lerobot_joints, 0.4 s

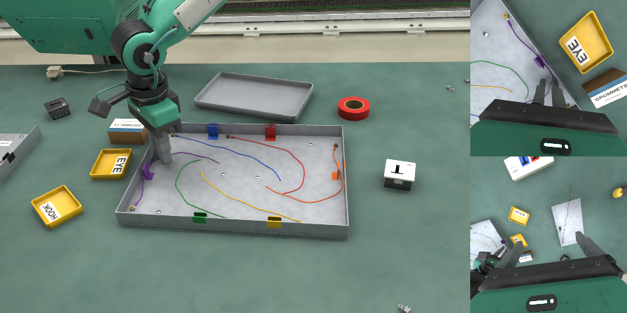R joints 109 1 -88 74 -72 97 -105, 567 113 219, 0 0 -100, 0 -100 0, 110. L joints -36 119 22 126 99 -62 7, 445 368 16, 0 -1 -100, -64 -76 0, 14. Torso joints 536. Camera 1012 694 490, -75 -25 -61, -25 96 -8
{"right_j1.pos": 109.0, "right_j2.pos": 1.0, "right_j3.pos": -88.1, "right_j4.pos": 74.4, "right_j5.pos": -72.2, "right_j6.pos": 97.1, "right_j7.pos": -105.2, "right_grip.pos": 100, "left_j1.pos": -36.4, "left_j2.pos": 119.0, "left_j3.pos": 21.5, "left_j4.pos": 125.5, "left_j5.pos": 99.5, "left_j6.pos": -61.8, "left_j7.pos": 7.5, "left_grip.pos": 13, "t1.pos": 536.3}

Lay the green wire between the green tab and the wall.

{"right_j1.pos": 109.0, "right_j2.pos": 1.0, "right_j3.pos": -88.1, "right_j4.pos": 74.4, "right_j5.pos": -72.2, "right_j6.pos": 97.1, "right_j7.pos": -105.2, "right_grip.pos": 100, "left_j1.pos": -32.2, "left_j2.pos": 118.8, "left_j3.pos": 21.8, "left_j4.pos": 125.5, "left_j5.pos": 102.5, "left_j6.pos": -65.1, "left_j7.pos": 9.3, "left_grip.pos": 13, "t1.pos": 536.3}
